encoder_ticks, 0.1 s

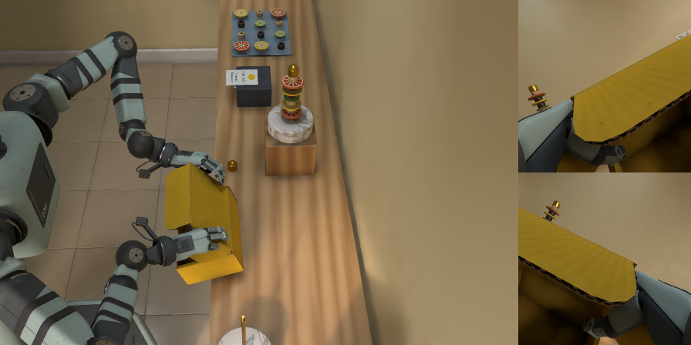R joints 80 45 61 133 -47 61 -100, 485 -49 127, 50 45 -74, 84 -4 54, 46, tips 12 9 105, 20 69 106, 5 68 105, -8 34 56. L joints 96 56 41 137 -46 52 -91, 480 119 128, 51 -44 -74, -84 -6 -54, 45, tips 12 -11 104, 20 -68 105, 5 -68 105, -9 -34 56. Torso joints 739. Base. Camera 542 -844 1219, 4 68 -74, 100 -6 0
2955,2561,2740,3557,1512,2742,912,46,12,9,105,20,69,106,5,68,105,-8,34,56,3141,2687,2513,3603,1521,2634,1016,45,12,-11,104,20,-68,105,5,-68,105,-9,-34,56,739,0,0,2048

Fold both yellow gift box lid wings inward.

2848,2527,2755,3520,1320,2660,711,28,13,24,103,20,62,105,5,61,104,-8,34,54,3023,2651,2532,3567,1330,2570,836,44,12,-11,104,20,-68,105,5,-68,105,-8,-34,55,739,0,0,2048
